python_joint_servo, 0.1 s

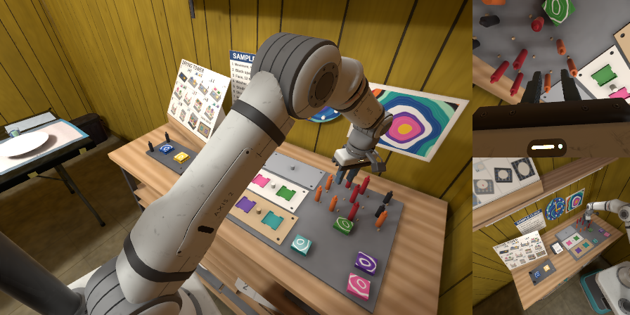R joints 1 44 83 6 52 -70, 692 6 139, 4 9 -100, -91 43 0, 30. Torso joints 557. Camera 114 -206 660, 46 63 -63, 79 -61 -4
arm.servo_j([0.021, 0.760, 1.445, 0.110, 0.902, -1.219])
arm.gripper.move(0.030)
torso.move(0.557)

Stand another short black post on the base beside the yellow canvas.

arm.servo_j([0.079, 0.838, 1.303, 0.059, 0.974, -1.235])
